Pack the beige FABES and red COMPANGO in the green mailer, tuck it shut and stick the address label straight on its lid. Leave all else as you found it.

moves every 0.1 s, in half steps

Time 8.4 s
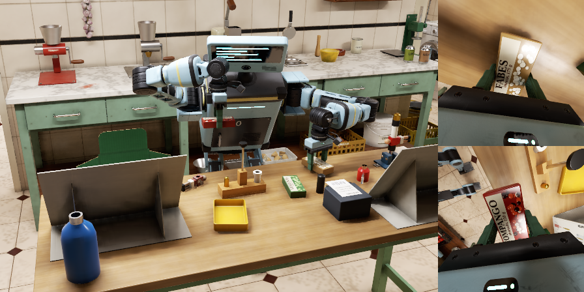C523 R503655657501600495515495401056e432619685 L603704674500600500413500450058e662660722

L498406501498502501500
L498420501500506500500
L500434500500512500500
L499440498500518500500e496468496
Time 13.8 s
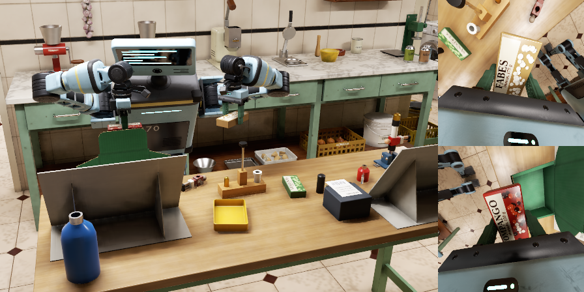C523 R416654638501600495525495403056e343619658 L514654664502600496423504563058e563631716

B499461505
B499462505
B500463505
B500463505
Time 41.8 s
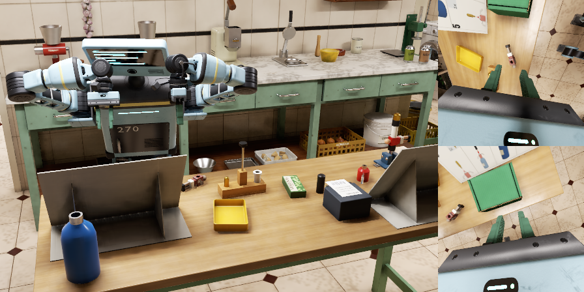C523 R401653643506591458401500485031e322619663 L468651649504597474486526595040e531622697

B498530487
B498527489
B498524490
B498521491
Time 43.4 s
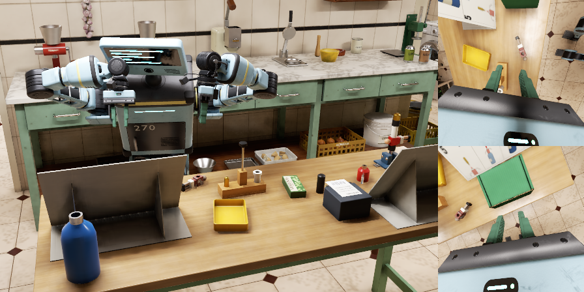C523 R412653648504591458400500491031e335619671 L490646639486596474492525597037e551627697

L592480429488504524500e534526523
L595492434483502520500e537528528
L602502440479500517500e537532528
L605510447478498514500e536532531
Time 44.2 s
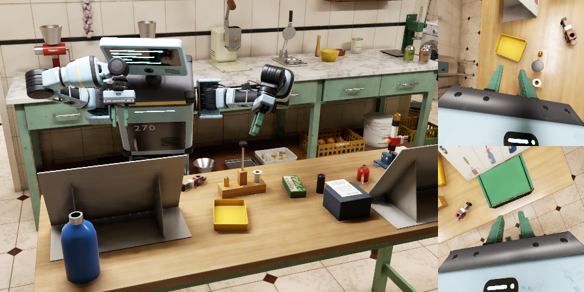C523 R412653648504591458400500491031e335619671 L535649615468580450485548586034e566642709

L610544483481490498500
L609548490480490496500e527526545
L610552496481490494500
L609554503482490491497
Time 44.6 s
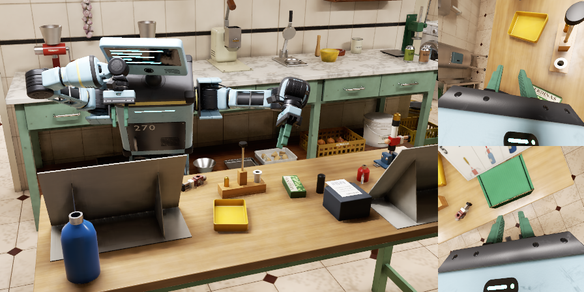C523 R412653648504591458400500491031e335619671 L559659613474573437480560577034e571649719

L607558509484490490500
L606558511486488489500
L606560518487488488500
L603560522487488487500
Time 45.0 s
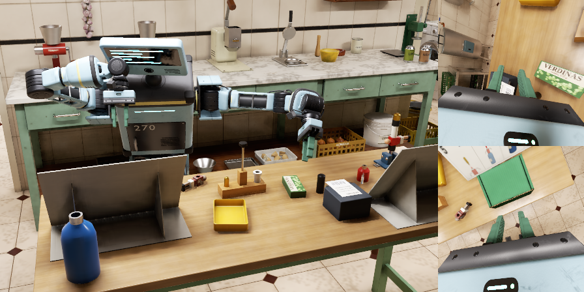C523 R412653648504591458400500491031e335619671 L582672615485567427479570569031e575655728

L603562526488488486500
L594558526491488487500
L558536518494492492500
L521512505
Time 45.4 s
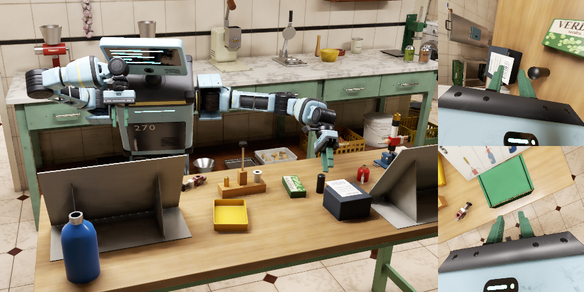C523 R412653648504591458400500491031e335619671 L601683620496562422481576562031e577659735

hold
hold
hold
hold
L497500499
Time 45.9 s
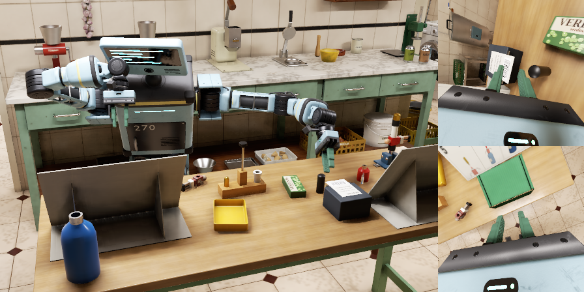C523 R412653648504591458400500491031e335619671 L601683620497562422481577561031e577659735

hold
hold
hold
L511518490e498496487
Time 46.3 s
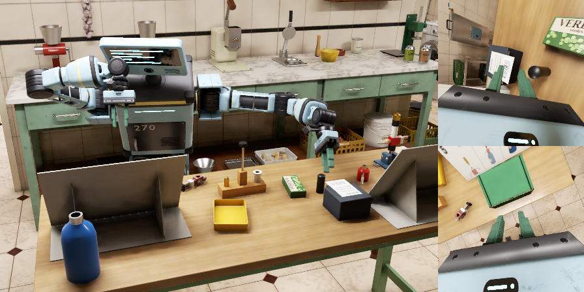C523 R412653648504591458400500491031e335619671 L601683620496562422481577561031e577659735

L520534478
L521532471
L518524473
L513512473
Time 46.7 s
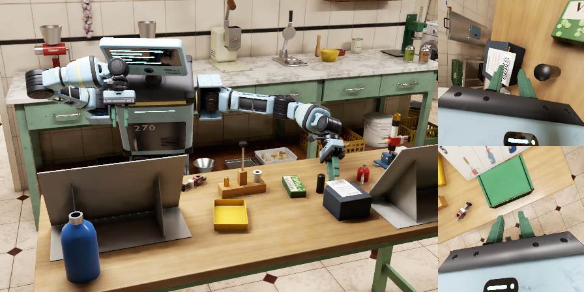C523 R412653648504591458400500491031e335619671 L605690614496562422481576562031e575660728

L510506475499500498493
L506496481
L504486489
L502486495500500500500
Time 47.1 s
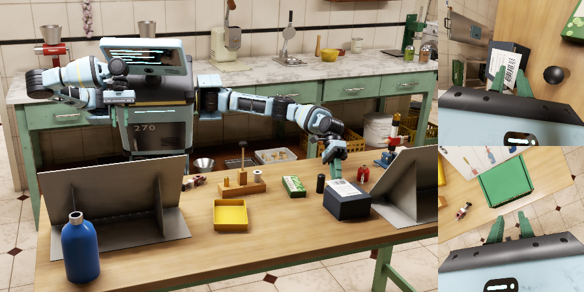C523 R412653648504591458400500491031e335619671 L606688611497562422481577561024e573660723

hold
hold
L501502497500500500476
hold
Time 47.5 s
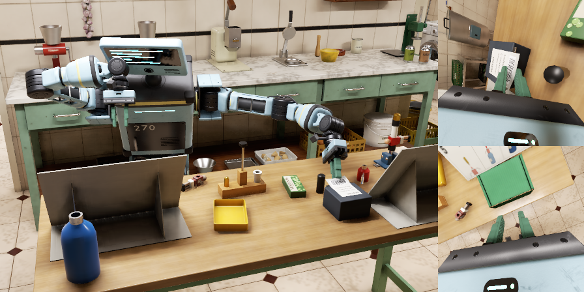C523 R412653648504591458400500491031e335619671 L606688611496562422481576562008e573660722

hold
hold
hold
hold
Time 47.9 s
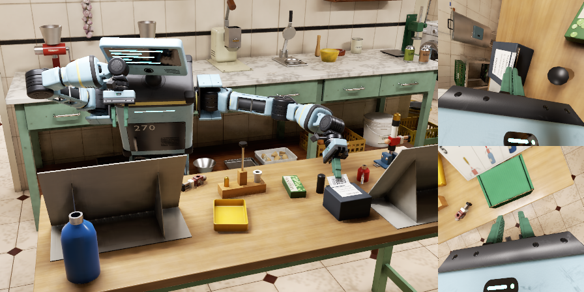C523 R412653648504591458400500491031e335619671 L607687610497561421481578560000e573660722

L497484504
L495458503
L481434503500500500500
L467428505497502499500
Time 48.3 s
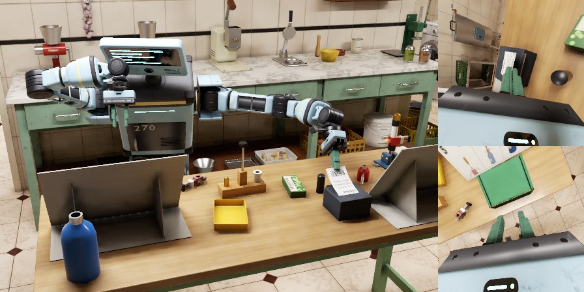C523 R412653648504591458400500491031e335619671 L604677610497561421482578560000e573657722

L451426505495502498500
L436424506493502499500
L429422507490502498500e510482529
L429422507490504498500e506480521
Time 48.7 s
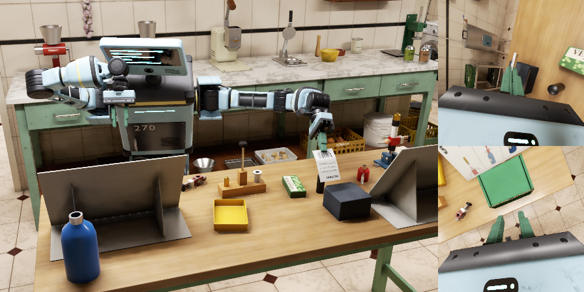C523 R412653648504591458400500491031e335619671 L590660612496556417484581556000e575653728

L427424506492504497500e503484514
L427428506492502497500e500486509
L424436505493502499500e499484503
L420444505493502499500
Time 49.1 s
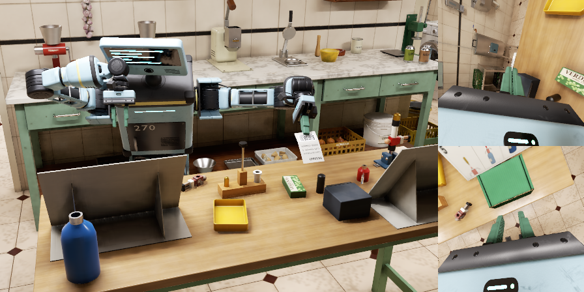C523 R412653648504591458400500491031e335619671 L574645613496551414486585552000e575650730

L415452505495502498500
L411460507496502500500
L407470507497502499500
L404480506497502499500
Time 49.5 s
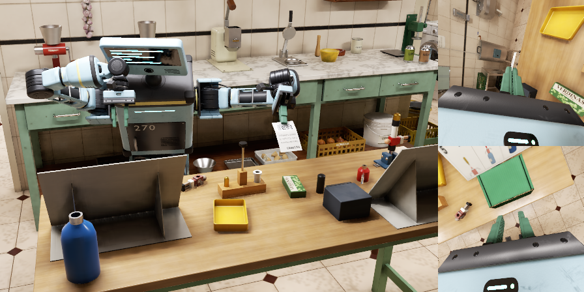C523 R412653648504591458400500491031e335619671 L554638615495549413488586549000e575648728

L400488506
L398494507e489484474
L395498506e487482471
L395498506e484482463
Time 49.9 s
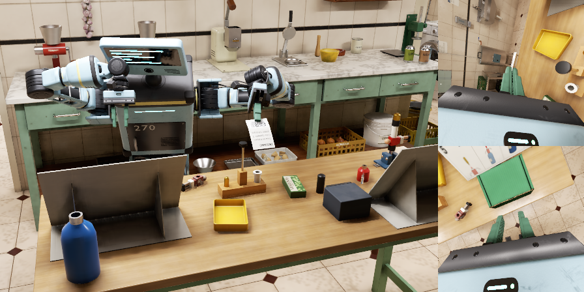C523 R412653648504591458400500491031e335619671 L532636616495548413488587549000e573645723

L395500506
L395500506
L394500507
L394498507e462474443
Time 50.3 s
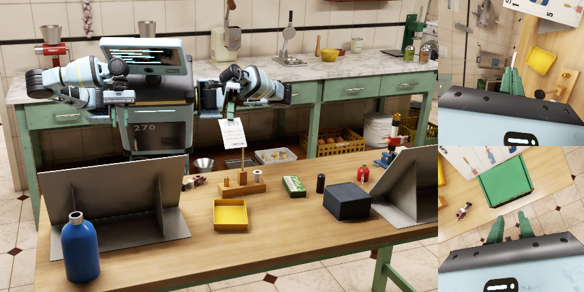C523 R412653648504591458400500491031e335619671 L509636618495548413488586549000e567641712

L395500506e459470445
L396500508
L394500508
L394498507
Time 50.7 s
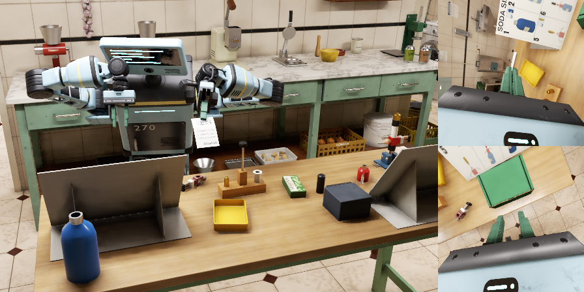C523 R412653648504591458400500491031e335619671 L489636619495549413488586549000e557636699

L395498506e430470441
L395500506e428470447
L394504508e423472449
R497500495502500499493 L394508508498500501500e416474453
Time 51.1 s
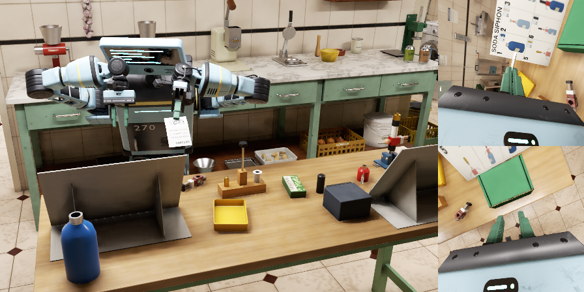C523 R412653648504591458400500491031e335619671 L463637621495549413488586549000e541629687

R488504463510496502500 L400514506497500499500
R478504430518494504493 L404524506497500499500
R473506415522492504500 L410534503496500500500
R473506415521492503494 L415542505495500498500
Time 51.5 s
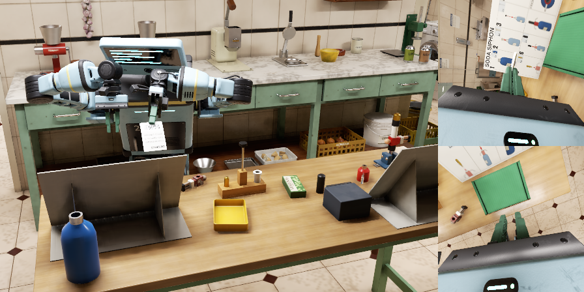C523 R407654633503596471401499486013e335624669 L442643622495546411488588546000e523627678

R471504416521492503500 L422550506492500497500
R471504416522492504496 L428556505492502497500e433514478
R473504415521492505500 L430568504493502499500
R474504417521492505497 L432572503490500498500
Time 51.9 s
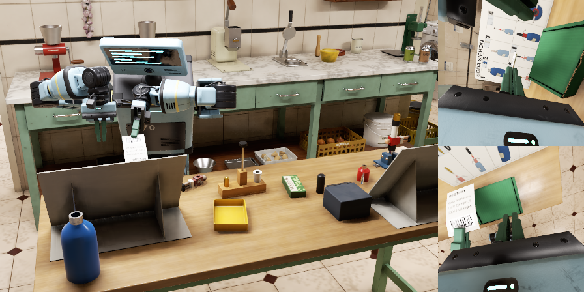C523 R401655615502599488402500480000e341627665 L426656623496541409490591541000e508631673

R475502423518494504500 L439568504490500498500
R477502429515494504500 L444562504492500497500
R484500446513496503500 L457548504495500498500
R492500475 L479524502
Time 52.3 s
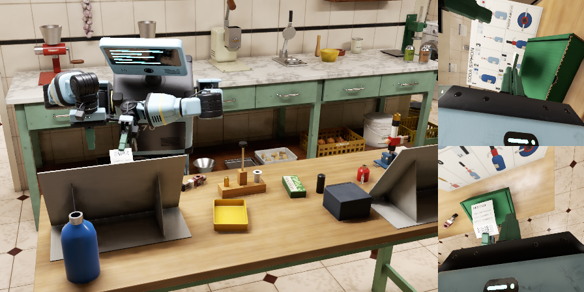C523 R397656602501600501403501476000e354628661 L416668624497536407491593536000e495639670

R499500494
hold
hold
R500500500
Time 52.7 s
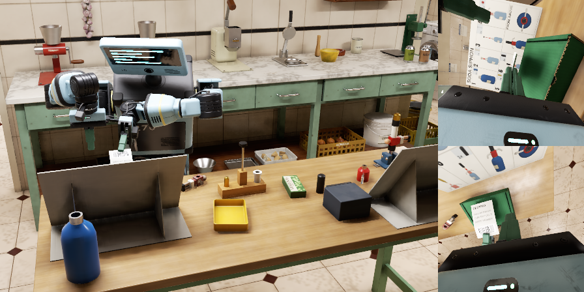C523 R397656602500600500403500476000e355628661 L416668624497536407491593536000e494639670

R503502501500500500513 L500502500
R530526505500498500500 L500520504e497504499
R564556510500498500526 L501542506e494516496
R581572513 L501548506e493520495
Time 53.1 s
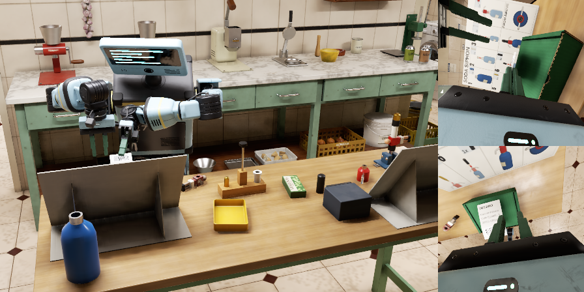C523 R405663603500600500403500475026e357630659 L416674625497536407491593536000e494641669

R581572515500498500512e531526486 L499544507497500499500
R574572514e532524488 L498538510495500498500
R564570512 L497534513493500499500
R542570508 L497534513493500499500
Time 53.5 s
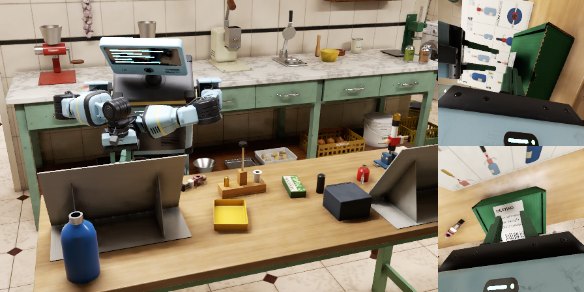C523 R421679606500600500403500474038e364636657 L415682627497532405491594532000e492644669

R520564504 L496530511495500498500
R504552500 L496518506496498497500
R500540500
R500522500
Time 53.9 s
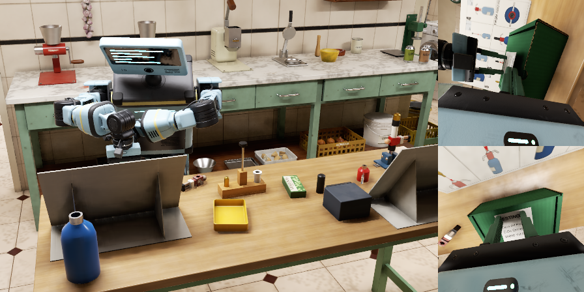C523 R422688606500600500403500474038e363642655 L415685628498530405492595530000e489647668

R500514500
hold
hold
R500512500 L500500500500500500514
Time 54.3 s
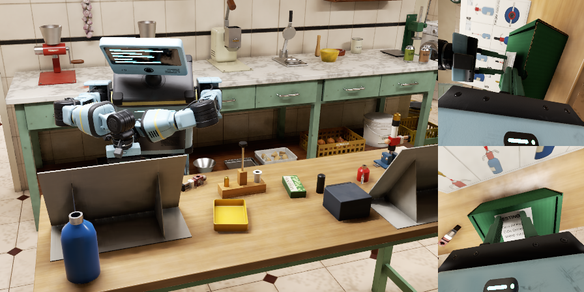C523 R422688606501600500403500475038e363642655 L415685628498530405492595530001e489647668

R500510500 L500500504
L494498528
R500506500 L489492550501500502509
R498498505 L502486557505500502500
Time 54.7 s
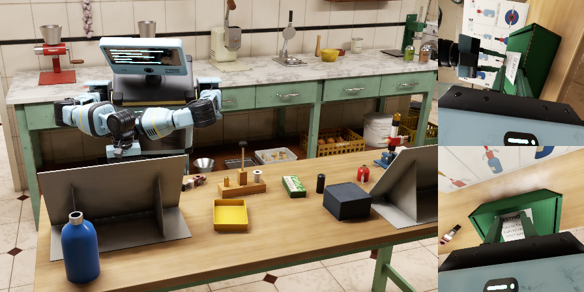C523 R422688606500600500403500474038e363642655 L414684635498530405492595530022e488647669

R495488512 L523484558512500501519
R490486530 L553474547518498504500e547478501
R490494543 L574466541523498506523
R493512530 L583462541524500508500e585416522
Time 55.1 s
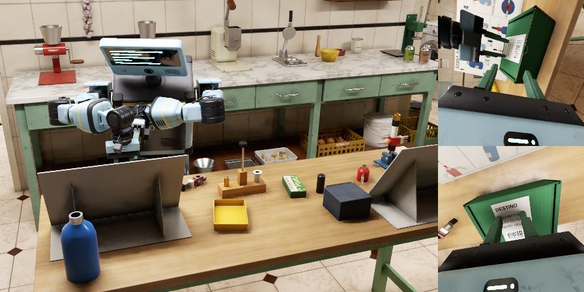C523 R420687612500600500403500474038e358641656 L424679645497541409489590541055e497644669

R498520510 L580466538523500506500e582392535
R499518503 L550478524515498504500e554430527
R498508501 L520494508
R497498504
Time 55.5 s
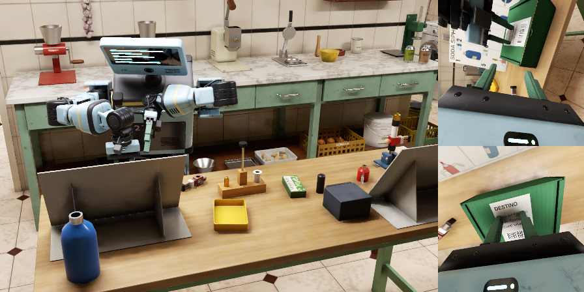C523 R420688613501600499403500475038e356642656 L435674650496551414486585551060e509629674

R496488509
R492486529
R488496542
R490512530
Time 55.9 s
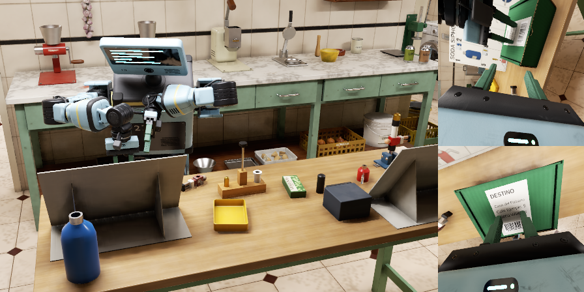C523 R418687620500600499403500474038e352641657 L435674650496551414486585551060e509629674

R498522510
R503518501
R500508500
R499500503
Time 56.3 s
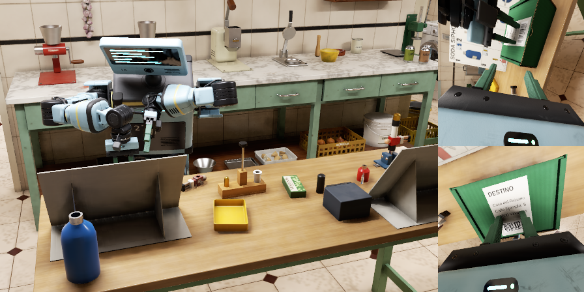C523 R418688620500600499403500475038e351642657 L435674650496551414486585551060e509629674

R498490510
R492488529
R488494542
R491510531
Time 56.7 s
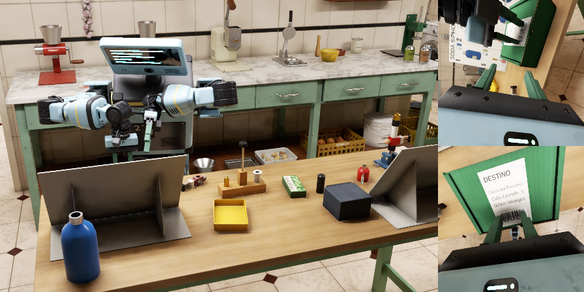C523 R416687627500600499403500474038e347641658 L435674650496551414486585551060e509629674

R498522510
R500518500
hold
R499512498
L499500498
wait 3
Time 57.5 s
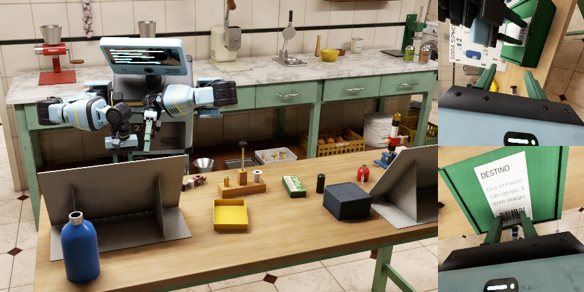C523 R416689627501600499403500474037e346642659 L435674650496551414486585551060e509629674

hold
L501500497
hold
hold
L501502497
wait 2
R499470498
R495430494503500501506e508458507
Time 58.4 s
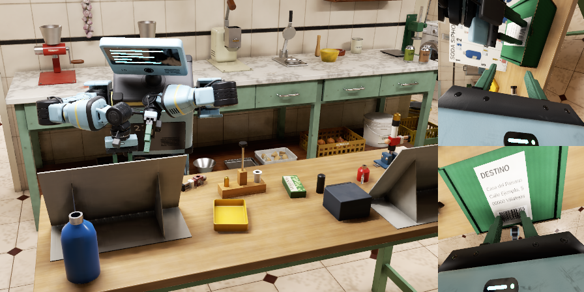C523 R416687627500600500403500474038e347641659 L435674650496551414486585551060e509629674

R482410482
R463420472500498500509
R446432455
R435440446500500500509
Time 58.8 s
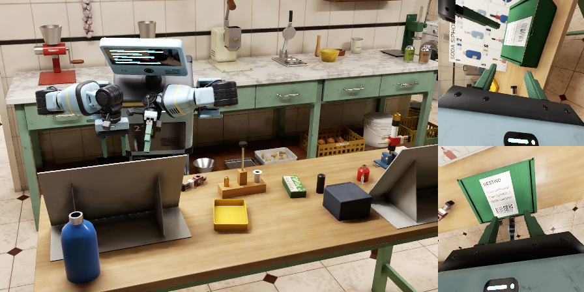C523 R409669621501600500404501474053e346633661 L435674650496551414486585551060e509629674

R431444443
R431444443499500503508
R432446445
R438450448
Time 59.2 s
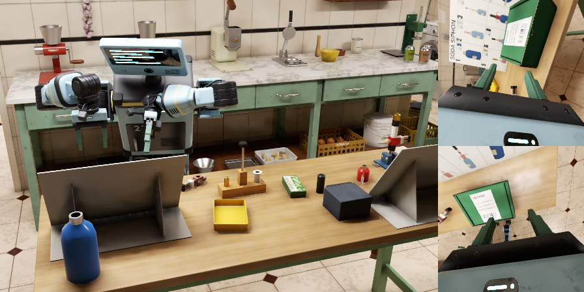C523 R394657609500600500404500474070e346629662 L435674650496551414486585551060e509629674

R461470468
R487490488
R499500498
hold
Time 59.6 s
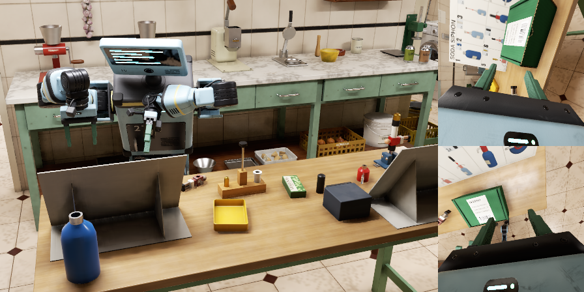C523 R389653604500600500404500474070e348627663 L435674650496551414486585551060e509629674

hold
hold
hold
hold
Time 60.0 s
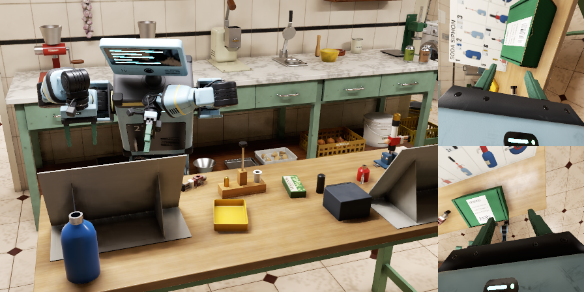C523 R389653604500600500404500474070e348627663 L435674650496551414486585551060e509629674

hold
hold
hold
hold
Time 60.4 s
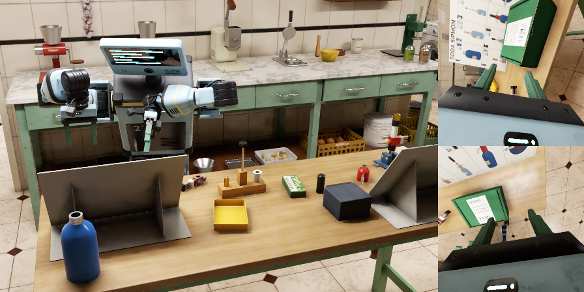C523 R389653604500600500404500474070e348627663 L435674650496551414486585551060e509629674

done
